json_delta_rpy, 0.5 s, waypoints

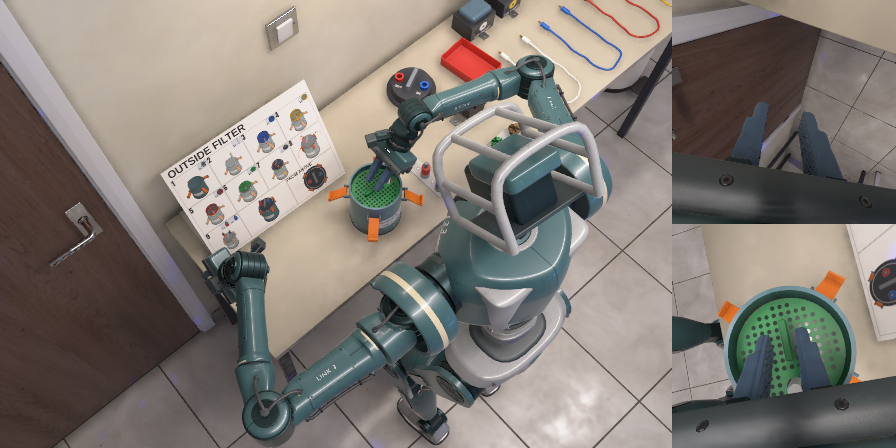R 401 -7 169, 2 55 -83, 100 -5 0, 22. L 432 450 217, 49 29 -83, -87 8 -48, 30. Base. Camera -220 553 1655, 36 -25 -90, -65 -76 -5

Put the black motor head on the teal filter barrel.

{"right": {"position": {"x": 63.1, "y": -80.1, "z": 40.0}, "rotation": {"roll": -7.4, "pitch": -2.8, "yaw": -33.7}, "grip": 0.25}, "left": {"position": {"x": -0.4, "y": 0.5, "z": 0.3}}, "base": {"forward": 0.0, "left": -0.1, "turn_left": 0.0}}
